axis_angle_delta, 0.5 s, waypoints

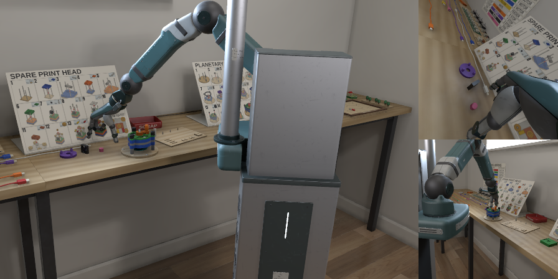R 228 622 52, 0 0 -100, 28 96 0, 68, tips 15 -9 123, 15 103 125, 6 44 74. Base. Camera -1191 221 558, 94 1 -33, 2 -100 4

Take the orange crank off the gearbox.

position: 0.0 -1.1 5.3; rotation: -0.43 0.45 -0.79 0.7; gripper: 3.2; thumb: 0.0 3.0 0.1; index: 0.0 -1.8 0.1; middle: 0.0 0.0 0.0
base: 0.0 0.0 0.0
